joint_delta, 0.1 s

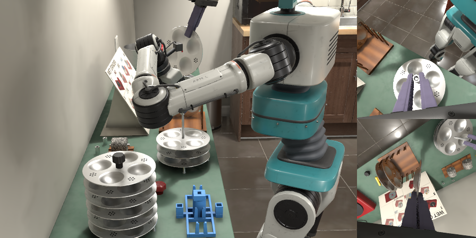R joints 144 40 -114 111 -66 75 -104, 455 -148 1194, 37 9 -92, 18 97 16, 2. L joints 67 46 -62 113 -78 87 -49, 370 87 999, -19 -46 -87, -92 39 0, 14. Torso joints 398. Base. Camera -219 1264 1495, 42 -82 -38, -89 -45 -2

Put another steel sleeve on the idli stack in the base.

R501500500501500500501498 L465504483499465472479486
